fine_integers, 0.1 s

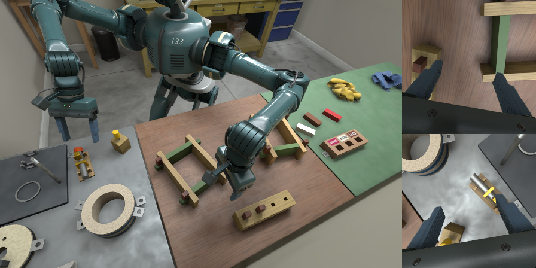R 571 -16 153, 37 18 -91, 42 -91 -1, 76. L 490 432 130, 0 -1 -100, -65 -76 1, 76. Base. Camera 747 428 634, -59 -21 -78, -43 90 8
57071,-1596,15293,-29054,-6343,-6211,7595,49026,43217,12998,29383,-10952,12,7589,0,0,0

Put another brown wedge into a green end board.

57086,-1580,15256,-29058,-6345,-6232,7595,48961,49433,13338,29001,-11950,11,7589,6,8,-2
